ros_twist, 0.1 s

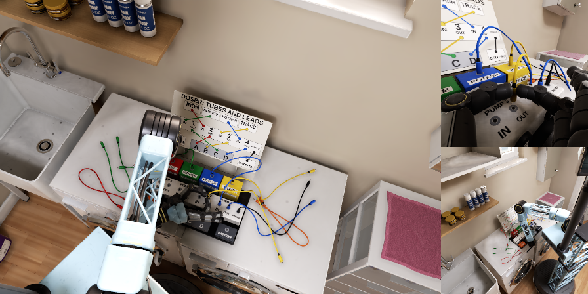R 539 137 106, 91 -41 -3, -41 -91 1, 3, tips 0 -15 159, 30 95 176, 0 12 161, -30 101 174. Base. Camera 169 -161 1401, 39 28 -88, 64 -76 5

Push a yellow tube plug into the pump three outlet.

twist: {linear: {x: -0.009, y: 0.002, z: -0.019}, angular: {x: -0.11, y: -0.06, z: -0.08}}
gripper: {position: 0.000}
thumb: {thumb_x: 0.000, thumb_y: 0.000, thumb_z: 0.000}
index: {index_x: 0.000, index_y: 0.000, index_z: 0.000}
middle: {middle_x: 0.000, middle_y: 0.000, middle_z: 0.000}
ring: {ring_x: 0.000, ring_y: 0.000, ring_z: 0.000}
cmd_vel: {linear: {x: 0.000, y: 0.000}, angular: {z: 0.00}}
